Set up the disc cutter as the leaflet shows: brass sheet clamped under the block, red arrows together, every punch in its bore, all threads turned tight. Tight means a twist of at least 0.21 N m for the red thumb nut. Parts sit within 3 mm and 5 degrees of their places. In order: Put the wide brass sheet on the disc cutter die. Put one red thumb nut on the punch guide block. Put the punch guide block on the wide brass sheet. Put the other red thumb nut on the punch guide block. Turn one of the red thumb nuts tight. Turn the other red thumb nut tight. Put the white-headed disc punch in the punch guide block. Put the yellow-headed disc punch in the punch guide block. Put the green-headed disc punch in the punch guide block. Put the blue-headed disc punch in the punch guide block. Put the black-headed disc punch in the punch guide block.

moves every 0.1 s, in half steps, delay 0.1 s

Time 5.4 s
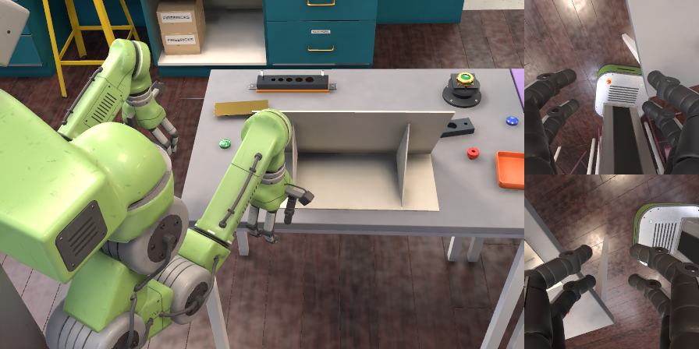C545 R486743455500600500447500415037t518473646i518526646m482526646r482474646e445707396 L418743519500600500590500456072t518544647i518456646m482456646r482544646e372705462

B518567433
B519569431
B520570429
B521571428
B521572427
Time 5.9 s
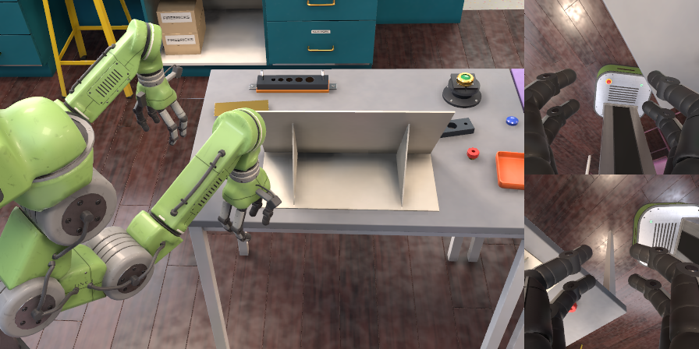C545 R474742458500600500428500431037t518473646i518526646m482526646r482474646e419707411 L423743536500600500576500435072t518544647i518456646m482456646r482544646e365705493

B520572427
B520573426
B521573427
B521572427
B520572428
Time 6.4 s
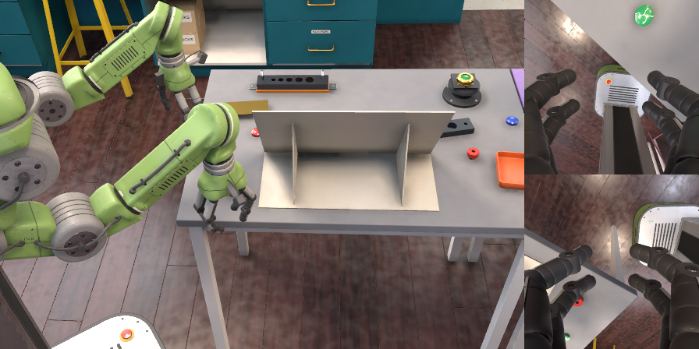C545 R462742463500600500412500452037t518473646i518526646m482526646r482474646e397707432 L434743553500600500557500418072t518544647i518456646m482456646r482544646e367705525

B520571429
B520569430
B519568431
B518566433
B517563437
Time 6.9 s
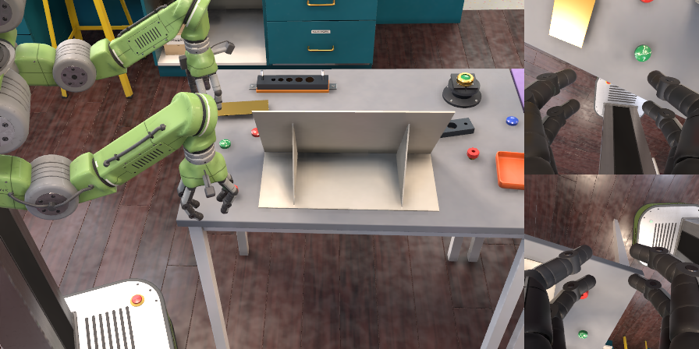C545 R453743471500600500404500473037t518473646i518526646m482526646r482474646e384707452 L446743564500600500537500407072t518544647i518456646m482456646r482544646e373705550

B517561439
B516558442
B515556444
B514552447
B513548451
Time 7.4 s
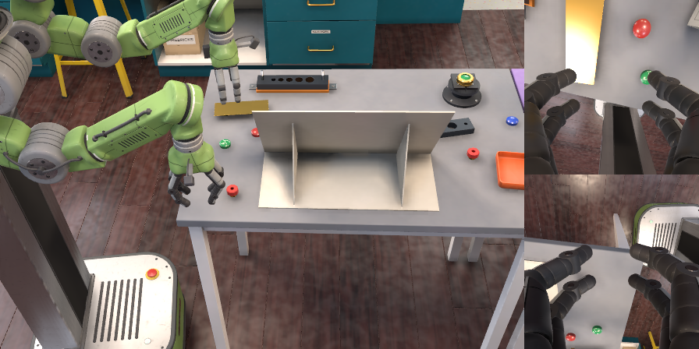C545 R447743480500600500400500496037t518473646i518526646m482526646r482474646e374707480 L461743572500600499514499401072t518544647i518456646m482456646r482544646e388705577

B512545455
B510541459
B509537463
B508533467
B507529472
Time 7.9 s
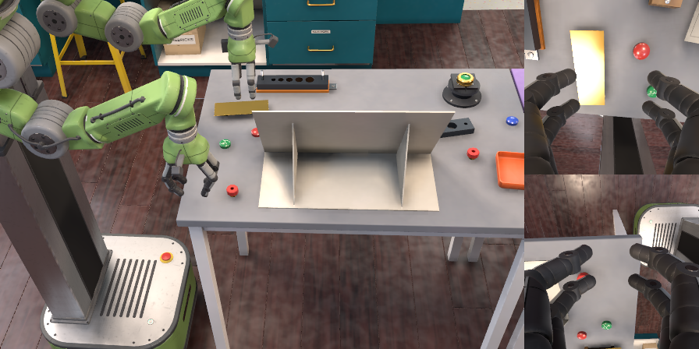C545 R444743486500600500401500510037t518473646i518526646m482526646r482474646e372707497 L471743576500600499500499400072t518544647i518456646m482456646r482544646e400705591

B506524476
B504519481
B503514485
B502509490
B501505495
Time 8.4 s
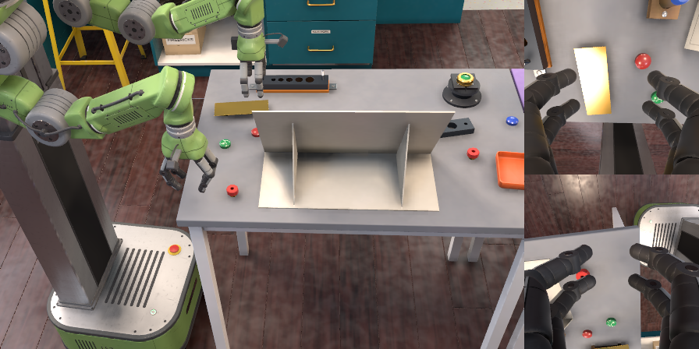C545 R443743489500600500401500516037t518473646i518526646m482526646r482474646e372707504 L476743577500600499494499400072t518544647i518456646m482456646r482544646e405705596

hold
hold
R520506520 L483508510500498500500
R543516542 L467522524500494500500
R565528561 L454540534500492500500
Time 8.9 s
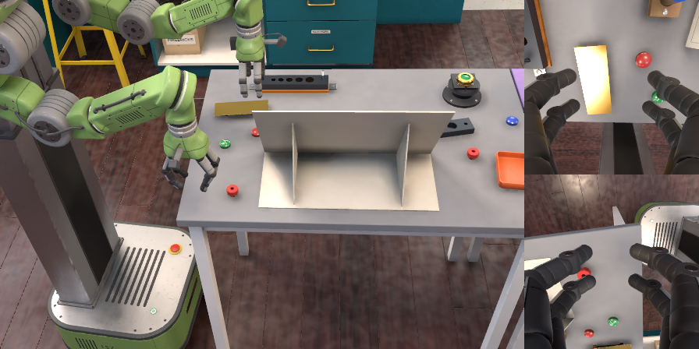C545 R445744491500600500401500517037t518473646i518526646m482526646r482474646e373707505 L474744577500600500494500400072t518544647i518456646m482456646r482544646e405706597

R573538568e561524508 L451552538500490500500e470520511
R567554564e552524509 L459562532501490502500e470510511
R552566551 L470564520502490499500
R528564529 L481554511501494497500
R509552511 L490540502
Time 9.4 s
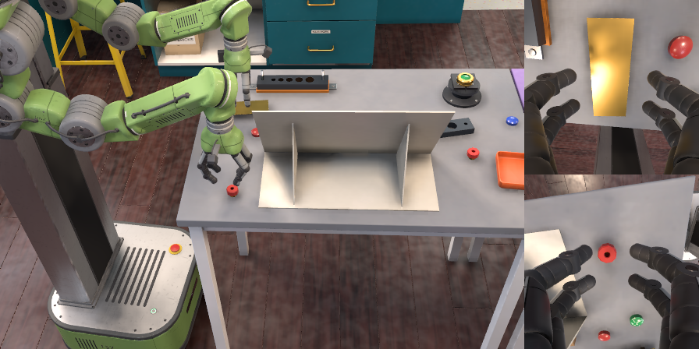C545 R461758506499600500401499517037t518473646i518526646m482526646r482474646e387715507 L464760585500600500503500400072t518544647i518456646m482456646r482544646e391714602

R501532502 L497522499
hold
hold
hold
R496516502t500502500i500498500m500498500r500502500 L498512501t500498499i500503500m500503500r500497500
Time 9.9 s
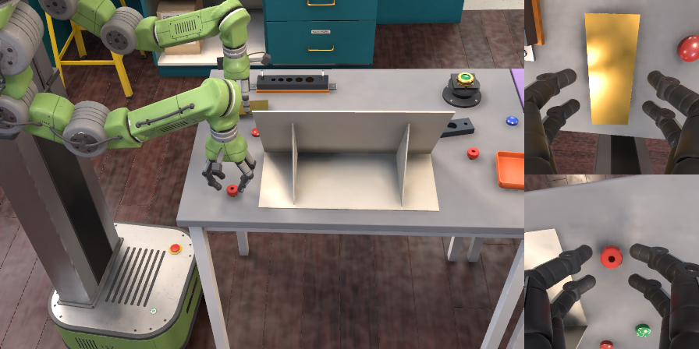C545 R462762507500600500401500517037t518473646i518526646m482526646r482474646e387718507 L464763585500600500503500400072t518544647i518456646m482456646r482544646e390716602

R498530501t500504500i500496500m500496500r500504500 L498526501500498500500t500495499i500505500m500505500r500495500
R498534501t500504500i500496500m500496500r500504500 L498530501t500495500i500505500m500505500r500495500
R497526499t500504500i500496500m500496500r500504500 L499522503t500495500i500505500m500505500r500495500
R497516499t500504500i500496500m500496500r500504500 L498512501t500495500i500505500m500505500r500495500
Rt500504500i500496500m500496500r500504500 Lt500495500i500505500m500505500r500495500
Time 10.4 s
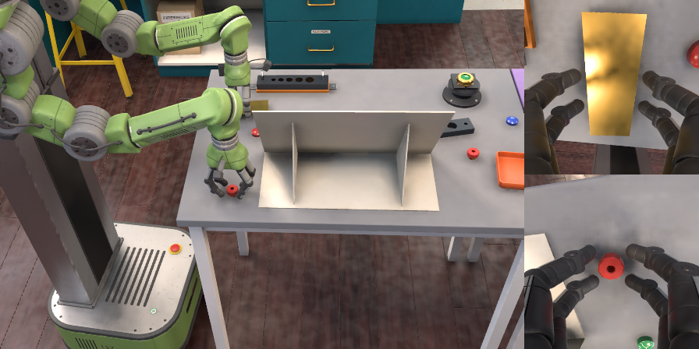C545 R462769507500600500401500517026t518479646i518521646m482521646r482479646e386721507 L464768585500600500504500400058t518537646i518463646m482463646r482537646e390719602

Rt500504500i500496500m500496500r500504500 Lt500495500i500505500m500505500r500495500
Rt500504500i500496500m500496500r500504500 Lt500496500i500505500m500505500r500495500
Rt500504500i500496500m500496500r500504500 Lt500500501i500505500m500505500r500495500
Rt500504500i500496500m500496500r500504500 Lt500499500i500501500m500501500r500499500
Rt500504500i500496500m500496500r500504500 Lt500496499i500505499m500505499r500495499
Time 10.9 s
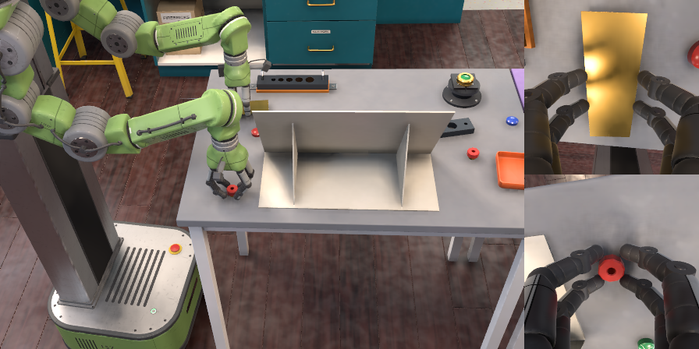C545 R462769507500600500401500517015t518485646i518516646m482516646r482484646e386721507 L464768585500600500504500400050t518533647i518468647m482467647r482532647e390719602

Rt500504500i500496500m500496500r500504500 Lt500493498i500508498m500508498r500492498
Rt500504500i500496500m500496500r500504500 Lt500494499
R496496502t500504500i500496500m500495500r500505500 Lt500495499i500508499m500508499r500492499
R495484502t500504500i500495500m500495500r500505500 Lt500497500
R489470501t500499500i500495500m500501500r500499500 L498500501
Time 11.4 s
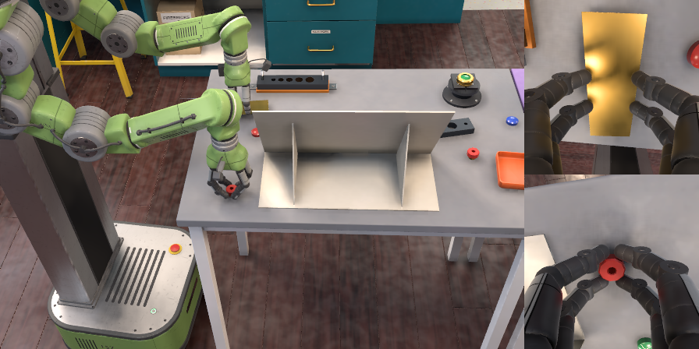C545 R461769507500600500401500517004t518491646i518510647m482511647r482489647e386721507 L464768585500600500504500400038t518526645i518472646m482472646r482529645e390718602

R475446498t500501500i500499500m500497499r500503499 L498490501m500506499e506510499
R461428496t500504498i500494497m500492497r500508497 L498472501
R459418482t500507497i500493496m500489496r500511496 L506444504r500493499
R465420466e480442494 L515426513500502500500e513482499
R484442455 L539424528500504500500
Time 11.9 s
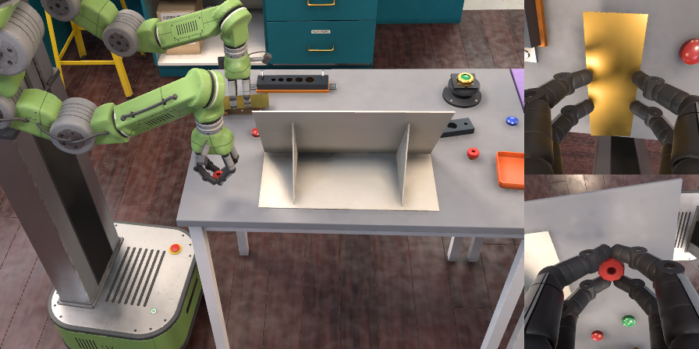C545 R453751503501600500401501517000t519493645i518507645m482507646r482493646e380712506 L465758586500600500503500400038t518527646i518473646m482473646r482529646e392717602

R501468453m500494497r500506497 L564436543500506500500
R507490468 L583462557501506502500
L591482564500506500500
L590496567500508500500
R496498502 L587504566499508498500
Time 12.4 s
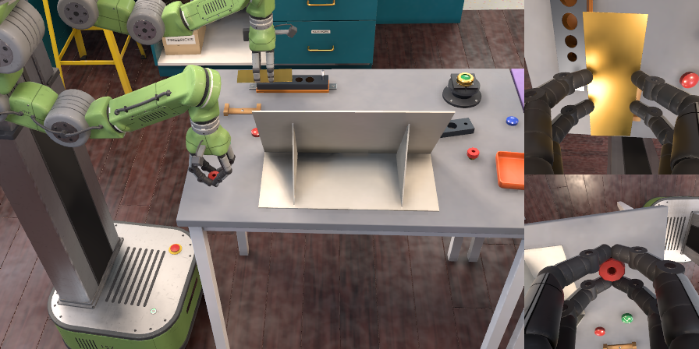C545 R454747497500600500401500517000t519493645i518507645m482507646r482493646e381708505 L486750600499600500497500400038t518527646i518473646m482473646r482529646e412708603

L577524557501506497500
L563542546501504497500
L537550529501504497500
L517546512
L503530503
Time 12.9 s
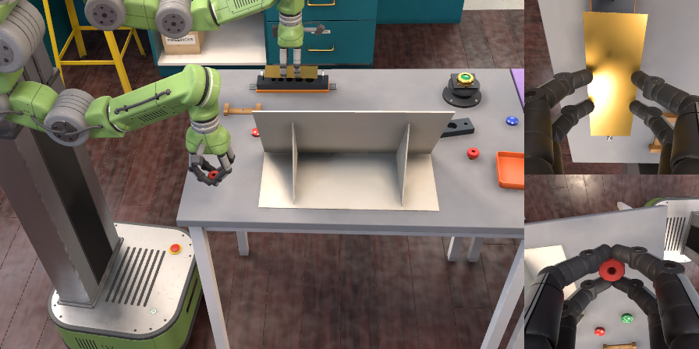C545 R454747497500600500401500517000t519493645i518507645m482507646r482493646e381708505 L500760611498600500493500400038t518527646i518473646m482473646r482529646e425709607

L497510499500500496500
hold
hold
L499498498
hold
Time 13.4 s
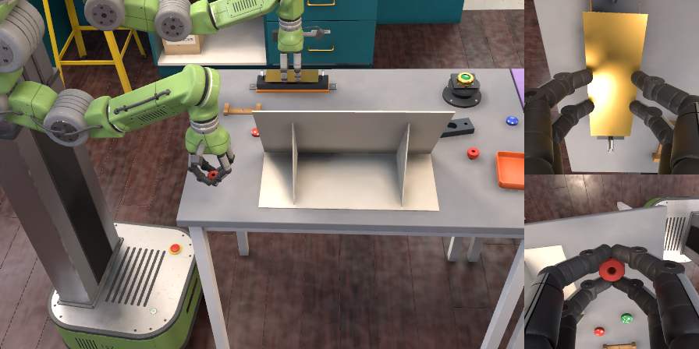C545 R454747497500600500401500517000t519493645i518507645m482507646r482493646e381708505 L500761611500600500493500400038t518527646i518473646m482473646r482529646e424711607

hold
L499498498
L499498498
hold
hold
L498506501
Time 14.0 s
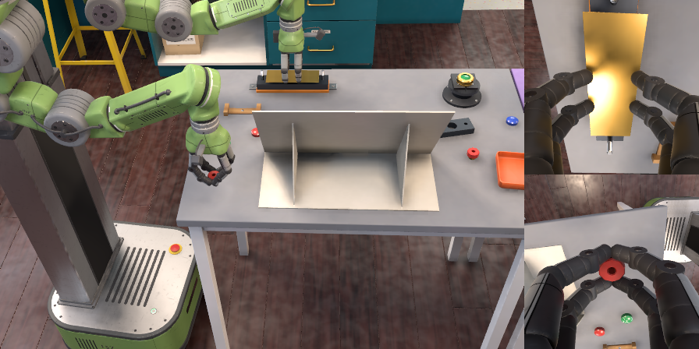C545 R454747497500600500401500517000t519493645i518507645m482507646r482493646e381708505 L500761610500600500493500400038t518527646i518473646m482473646r482529646e424711607

L498512501500498500500
L498512501
L498508501e502514499
Le502514499
hold
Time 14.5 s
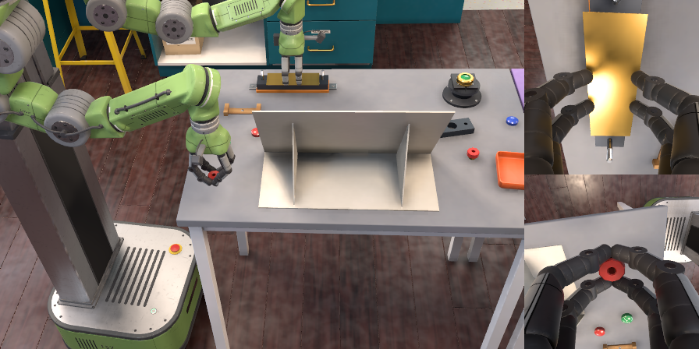C545 R454747497500600500401500517000t519493645i518507645m482507646r482493646e381708505 L500764611500600500494500400038t518527646i518473646m482473646r482529646e424714607

L497498499
hold
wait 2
L496498502
hold
hold
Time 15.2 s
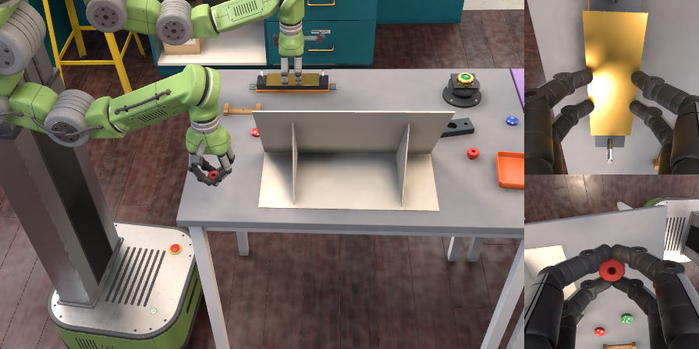C545 R454747497500600500401500517000t519493645i518507645m482507646r482493646e381708505 L500764611500600500494500400038t518527646i518473646m482473646r482529646e424714607

hold
L497496499t500499499i500504499m500504499r500495498
Lt500504500i500498500m500498500r500501499
L497496499t500509501i500491501m500491501r500507500
L497492499t500511501i500489501m500489501r500509501
L498480501i500490501m500490501r500508501
L498466501t500503500i500495500m500496500
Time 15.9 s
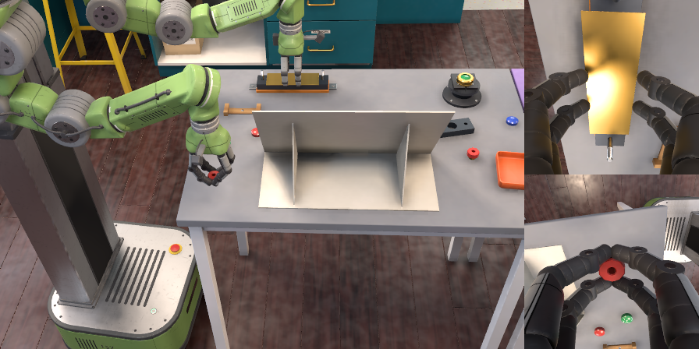C545 R454747497500600500401500517000t519493645i518507645m482507646r482493646e381708505 L500763611500600500494500400053t518535646i518466647m482466647r482534646e424713607

L498446501i500499500
L497432499
L497436499
L497450499
L497472499
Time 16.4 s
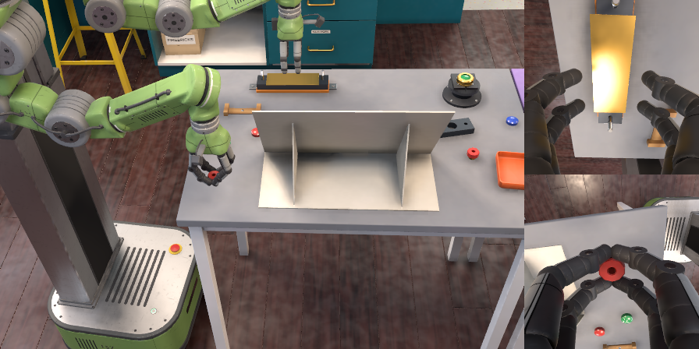C545 R454747497500600500401500517000t519493645i518507645m482507646r482493646e381708505 L500750611500600500494500400060t518538646i518462647m482462647r482538647e425707607

hold
hold
hold
L498498501
B499503497
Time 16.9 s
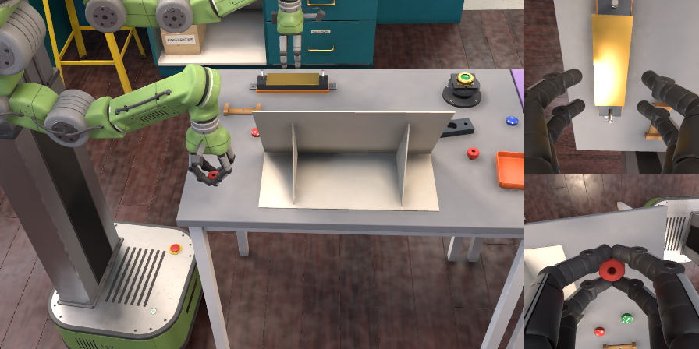C545 R454747497500600500401500517000t519493645i518507645m482507646r482493646e381708505 L500747611500600500494500400060t518538646i518462647m482462647r482538647e426705607

B496508492
B492514485
B489520480
B486525474
B483531468
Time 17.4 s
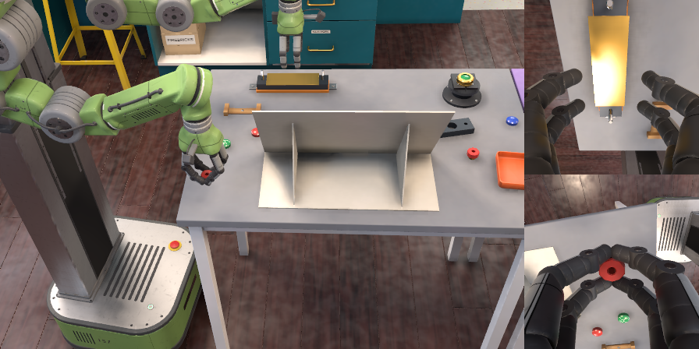C545 R448747499500600500403500522000t519493645i518507645m482507646r482493646e375708512 L500747610500600500489500401060t518538646i518462647m482462647r482538647e425705611

B480536463
B478541458
B476545453
B474550448
B472555444
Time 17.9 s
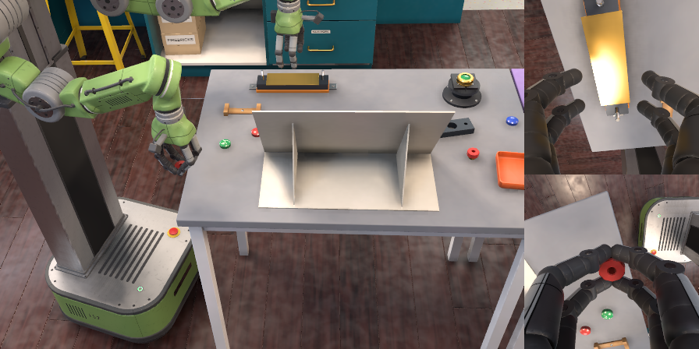C545 R430747508500600500407500537000t519493645i518507645m482507646r482493646e360708532 L499747610500600500473500404060t518538646i518462647m482462647r482538647e426705623

B471558441
B470561438
B468563435
B467566433
B466567431
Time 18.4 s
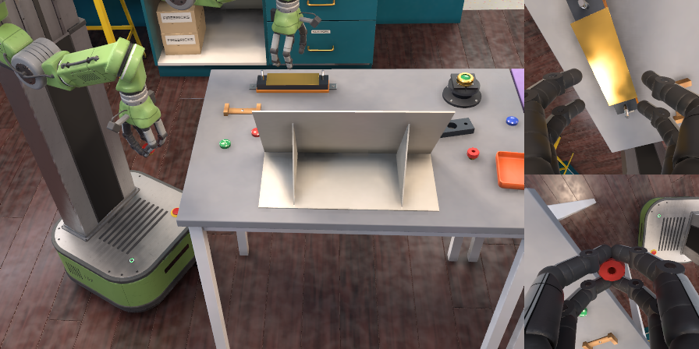C545 R410747525500600500417500555000t519493645i518507645m482507646r482493646e348708558 L499747610500600500454500411060t518538646i518462647m482462647r482538647e429705635

B466569430
B465569429
B465570430
B466569430
B467568431
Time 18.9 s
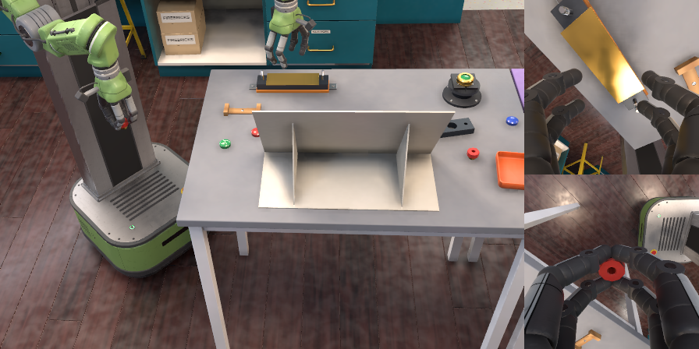C545 R389747553500600500435500576000t519493645i518507645m482507646r482493646e339708605 L497747611500600500432500427060t518538646i518462647m482462647r482538647e438705656

B467566432
B467564434
B469561437
B470559440
B472555444
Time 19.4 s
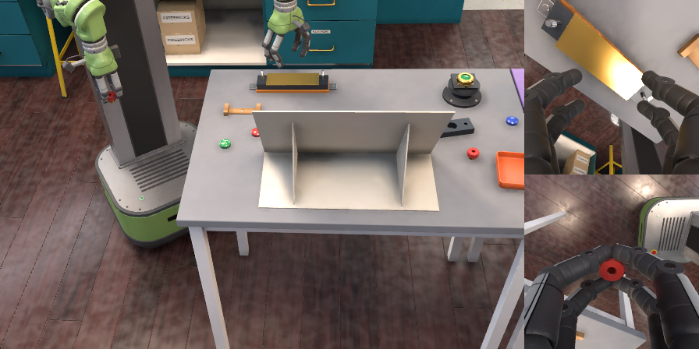C545 R378747580500600500454500589000t519493645i518507645m482507646r482493646e341708643 L497747611500600500417500445060t518538646i518462647m482462647r482538647e449705668

B473551447
B476547452
B478542457
B480537461
B483532466
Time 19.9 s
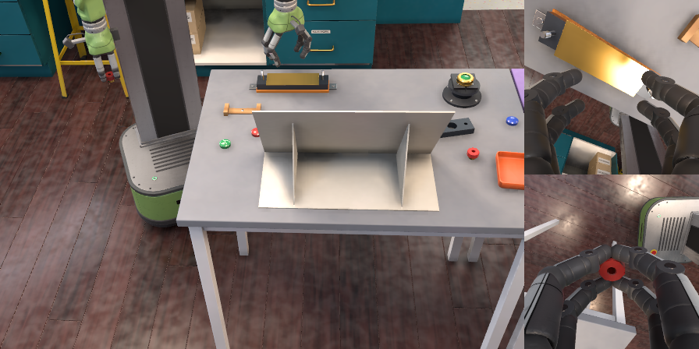C545 R374747600500600500470500595000t519493645i518507645m482507646r482493646e348708669 L497747612500600500409500459060t518538646i518462647m482462647r482538647e459705676

B486527473
B488521479
B491515484
B495509490
hold
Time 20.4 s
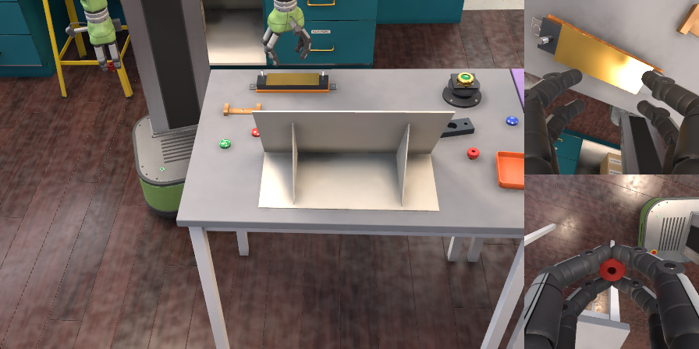C545 R374747610500600500477500597000t519493645i518507645m482507646r482493646e352708680 L497747612500600500406500466060t518538646i518462647m482462647r482538647e464705679

hold
hold
B500502499
B501507497
B503513494
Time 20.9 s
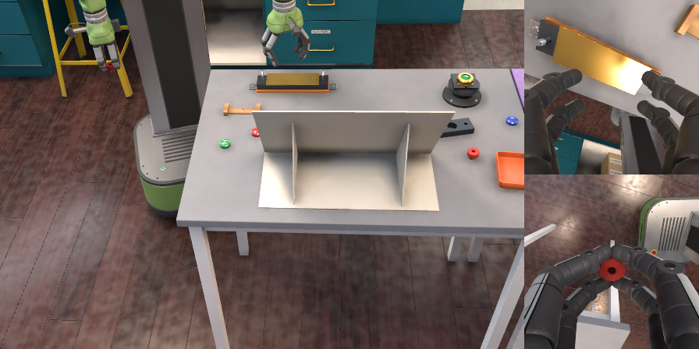C545 R373747609500600500477500597000t519493645i518507645m482507646r482493646e353708680 L496747611500600500406500466060t518538646i518462647m482462647r482538647e464705679

B504520491
B505526489
B507533486
B509538483
B510544480
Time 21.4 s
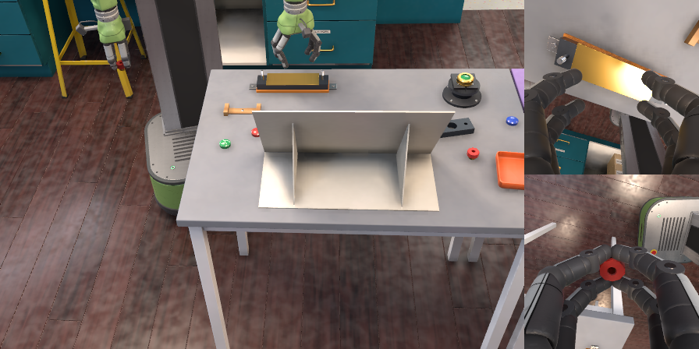C545 R382747611500600500481500598000t519493645i518507645m482507646r482493646e362708681 L505747608500600500405500470060t518538646i518462647m482462647r482538647e473705676

B511548479
B512553477
B513557475
B514561473
B515564472
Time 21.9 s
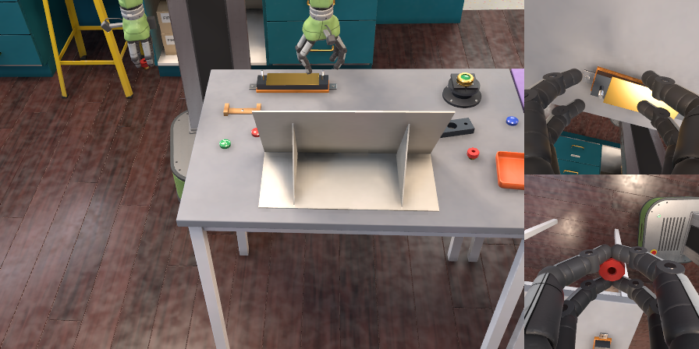C545 R401747611500600500490500600000t519493645i518507645m482507646r482493646e390708684 L524747597500600500402500479060t518538646i518462647m482462647r482538647e501705668

B516566471
B516568470
B516568470
B516568470
B517568469
